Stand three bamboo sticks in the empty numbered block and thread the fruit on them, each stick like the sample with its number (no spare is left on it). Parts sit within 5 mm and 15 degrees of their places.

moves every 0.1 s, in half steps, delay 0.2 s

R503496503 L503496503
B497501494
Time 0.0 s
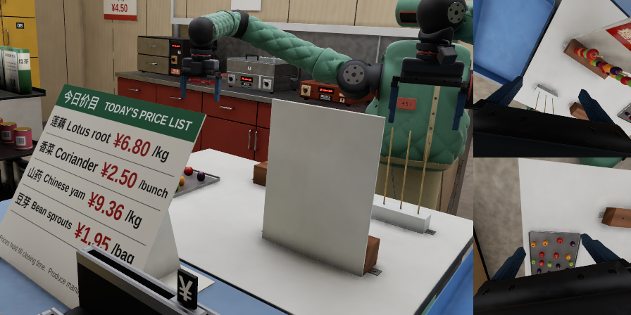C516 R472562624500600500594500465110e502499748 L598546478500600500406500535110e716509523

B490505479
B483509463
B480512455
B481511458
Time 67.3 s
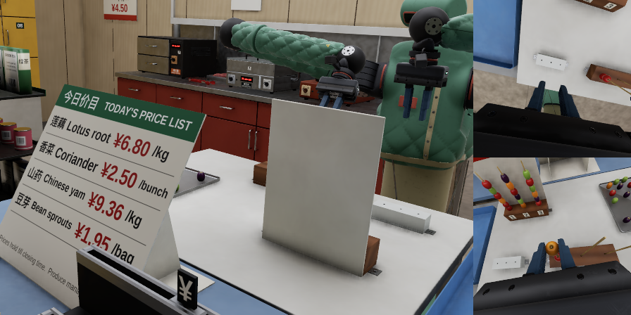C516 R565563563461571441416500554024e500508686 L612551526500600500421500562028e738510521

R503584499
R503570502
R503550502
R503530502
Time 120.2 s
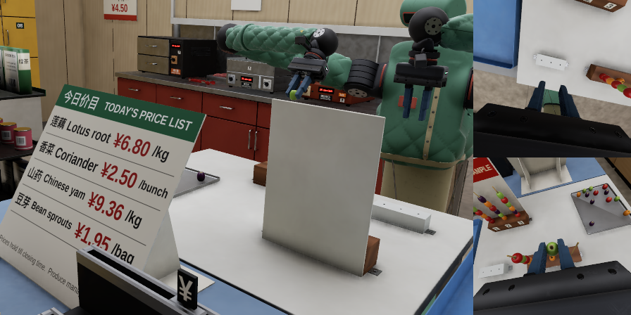C516 R547550583458571443419500559022e496513716 L612551526500600500421500562028e738510521

R518500501
R511498502
R506496501500498500500
hold
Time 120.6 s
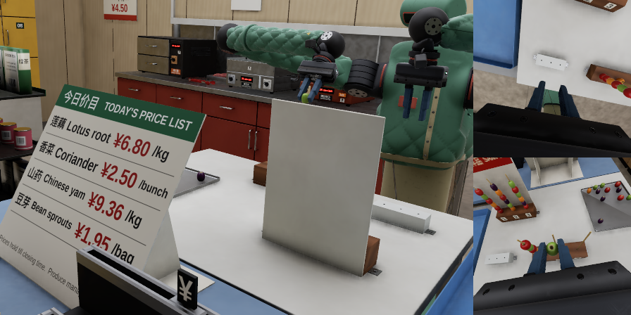C516 R553552584461571441417500555022e496513714 L612551526500600500421500562028e738510521

hold
hold
R489498484
R477498468
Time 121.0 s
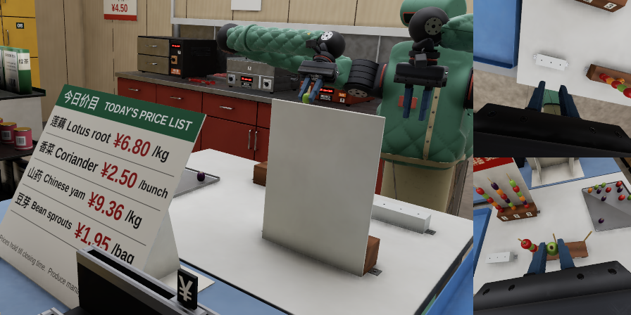C516 R553551584461571441416500554022e496513714 L612551526500600500421500562028e738510521

R474500466
R480502472
R490504485
R499506495
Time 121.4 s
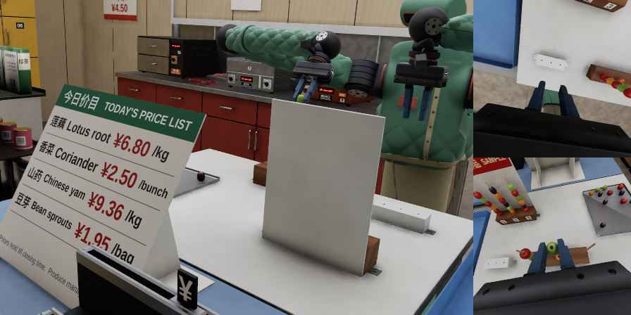C516 R547552576461571441416500554022e496514712 L612551526500600500421500562028e738510521

R503512499
R503518502e500506488
R503530502e499508490
R504544500
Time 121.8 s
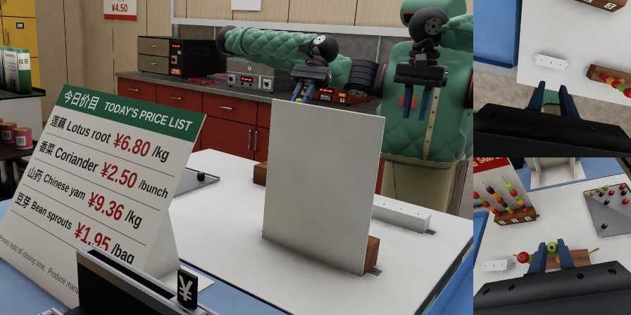C516 R547556576461571441416500555022e496515711 L612551526500600500421500562028e738510521

R504560500
R504576500
R504580500
R504580500e494532478
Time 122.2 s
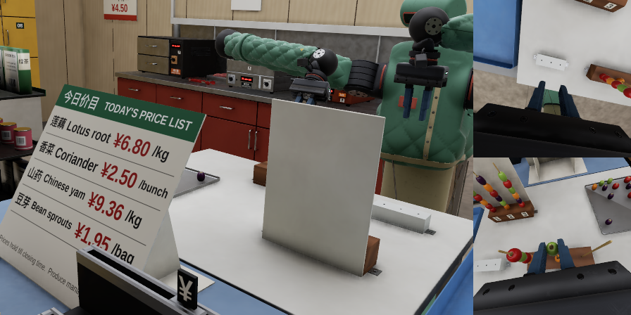C516 R547569576461571441416499555022e494520710 L612551526500600500421500562028e738510521

R506578501e494530478
R506576501e497528477
R504562500
R502546501
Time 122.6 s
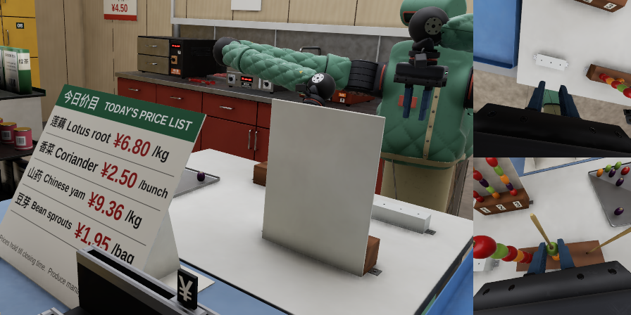C516 R548587575461571441416500554022e493526706 L612551526500600500421500562028e738510521

R503526502
R503512502500500500518
hold
hold
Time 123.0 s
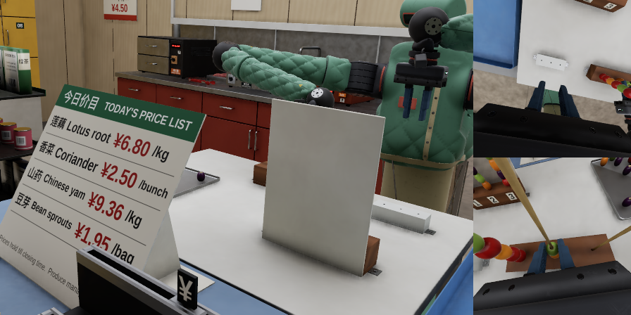C516 R548595575461571441416500554022e493530705 L612551526500600500421500562028e738511521

hold
hold
hold
R513488517
R521478536
